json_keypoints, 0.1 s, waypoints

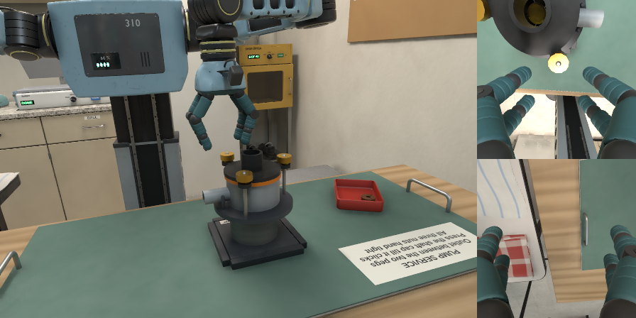R 471 -234 243, 0 0 -100, 0 100 0, 112, tips 19 -66 131, 19 66 131, -19 66 131, -19 -66 131. L 430 205 178, 0 0 -100, 18 -98 0, 54, tips 19 36 131, 19 -35 131, -19 -34 131, -19 34 131. Base. Camera 966 146 322, -93 15 -33, 17 98 -4
{"right": {"points": [471.2, -234.0, 362.5, 470.9, -299.9, 242.6, 470.9, -168.2, 242.4], "thumb": [18.6, -65.9, 131.2], "index": [18.6, 65.7, 131.2], "middle": [-18.6, 65.7, 131.2], "ring": [-18.6, -65.7, 131.2]}, "left": {"points": [430.0, 205.4, 297.9, 437.0, 169.0, 177.9, 423.7, 241.8, 177.9], "thumb": [19.0, 35.6, 131.2], "index": [18.6, -34.6, 131.3], "middle": [-18.6, -34.1, 131.1], "ring": [-18.6, 34.2, 131.0]}, "base": [0.0, 0.0, 0.000]}

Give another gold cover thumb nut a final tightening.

{"right": {"points": [470.6, -233.6, 362.8, 470.5, -299.5, 242.8, 470.5, -167.8, 242.7]}, "left": {"points": [369.1, 205.7, 337.9, 394.7, 175.8, 217.9, 344.3, 235.9, 217.9], "thumb": [19.0, 37.4, 131.1], "index": [18.6, -37.4, 131.2], "middle": [-18.6, -36.9, 131.0], "ring": [-18.6, 37.0, 130.9]}, "base": [0.1, -0.1, 0.000]}
